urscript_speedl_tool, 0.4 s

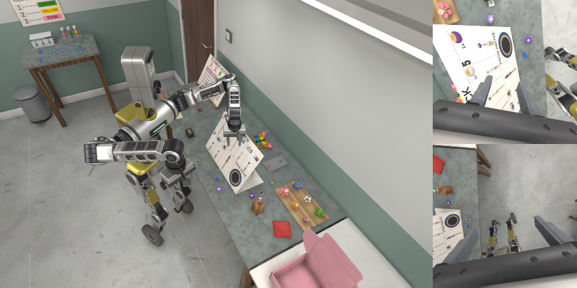R -135 830 556, 0 100 0, -73 0 -68, 110. L 96 1008 949, 4 100 0, -100 4 0, 48. Base. Camera 1296, 0 73 68, 100 0 0

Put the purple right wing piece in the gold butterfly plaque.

speedl(in_tool([0.000, 0.000, 0.000, 0.00, 0.00, 0.00]), a=5) # right
rq_move(0) # right
speedl(in_tool([0.171, 0.117, 0.157, -0.03, 0.00, -0.02]), a=5) # left
rq_move(144) # left
set_base([0.000, 0.000, 0.000])
